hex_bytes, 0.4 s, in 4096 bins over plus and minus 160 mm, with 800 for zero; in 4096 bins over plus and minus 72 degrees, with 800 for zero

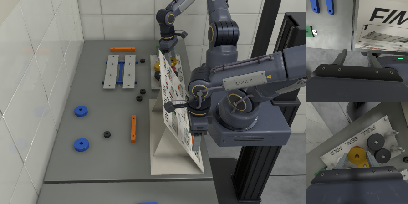R 96 823 1281, 16 98 -8, -41 -1 -91, 57. L 135 716 654, 0 100 0, -3 0 100, 65. Base. Camera 1759, 0 65 76, 100 0 0

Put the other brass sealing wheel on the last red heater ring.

7F580A8727FE80180D93980080080080080080069D800800800
